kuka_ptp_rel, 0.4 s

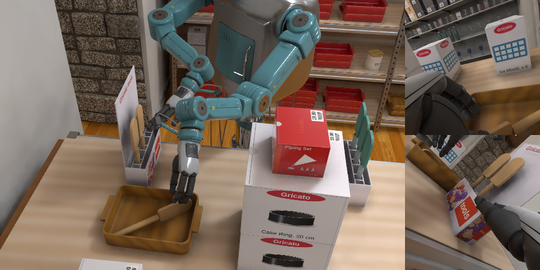R joints 81 -8 -98 82 -161 76 -94, 510 154 1156, 41 4 -91, 88 27 40, 30, tips 56 104 74, 27 144 97, 4 153 102. L joints 60 11 1 57 -28 -73 68, 688 442 1212, 45 5 -89, -29 -94 -20, 26, tips 15 -26 124, 21 -67 125, 4 -67 125. Torso joints 489. Camera 1095 1087 2041, -47 -61 -64, -80 61 0

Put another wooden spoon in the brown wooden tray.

R: GRIP(14.8)
L: PTP_REL {A1 -4.62, A2 2.28, A3 -3.77, A4 15.61, A5 6.70, A6 -2.39, A7 -14.79}
